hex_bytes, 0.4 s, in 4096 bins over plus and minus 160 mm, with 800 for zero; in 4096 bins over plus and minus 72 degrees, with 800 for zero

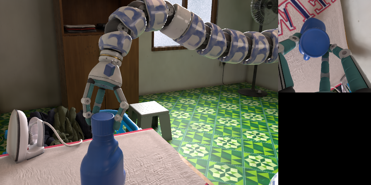R -112 267 635, -23 87 -44, -93 -6 37, 33, tips 0 -60 146, 5 6 148, -4 4 147. Camera 557, 0 29 96, 100 0 0

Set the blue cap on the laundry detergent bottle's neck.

7C47FD86D800800800AB2800800800800800800800800800
